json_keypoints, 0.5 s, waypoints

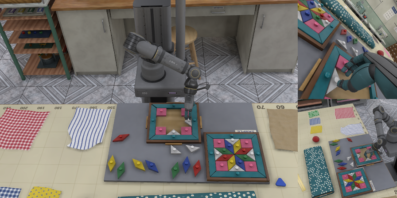R 404 201 70, 0 0 -100, 96 -28 0, 19, tips 13 23 105, 21 55 105, 5 55 106. Base. Camera 1477 152 1270, -70 -9 -71, -6 100 -7
{"arm": {"points": [403.6, 201.5, 189.6, 385.2, 206.3, 69.6, 422.5, 195.6, 69.7], "thumb": [12.6, 23.2, 104.9], "index": [20.6, 54.6, 105.4], "middle": [5.3, 54.6, 105.8]}, "base": [0.0, 0.0, 0.000]}

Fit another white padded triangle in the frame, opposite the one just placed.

{"arm": {"points": [403.6, 201.5, 218.8, 385.3, 206.5, 98.8, 422.1, 195.6, 98.9], "thumb": [12.6, 23.4, 104.0], "index": [20.6, 54.9, 105.4], "middle": [5.2, 54.9, 105.8]}}
